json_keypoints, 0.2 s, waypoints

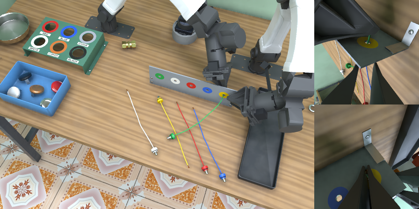R 234 208 57, 56 39 -73, -10 91 41, 5. L 281 240 78, 15 -76 -64, 0 64 -77, 22. Camera 831 192 911, -47 -18 -87, -34 94 -1
{"right": {"points": [166.6, 160.6, 143.7, 235.6, 196.6, 51.6, 233.1, 218.9, 61.7]}, "left": {"points": [263.5, 330.7, 154.4, 281.4, 253.2, 62.2, 281.4, 226.5, 94.0]}}

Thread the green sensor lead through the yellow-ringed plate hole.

{"right": {"points": [161.5, 145.9, 145.4, 228.0, 187.2, 53.8, 223.6, 207.1, 62.2]}, "left": {"points": [264.2, 333.1, 173.7, 286.9, 267.4, 73.7, 288.7, 237.7, 102.1]}}
